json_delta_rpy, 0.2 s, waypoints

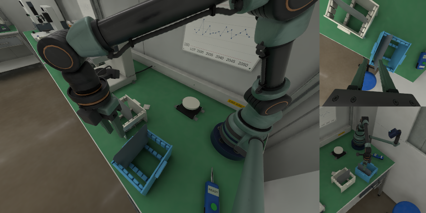R 255 409 1033, 0 0 -100, -85 -53 0, 32. Camera 41 409 1326, 52 -43 -74, -64 -77 0

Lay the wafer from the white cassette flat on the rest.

{"arm": {"position": {"x": 19.5, "y": -10.9, "z": -1.0}, "rotation": {"roll": 0.0, "pitch": 0.0, "yaw": 9.5}}}
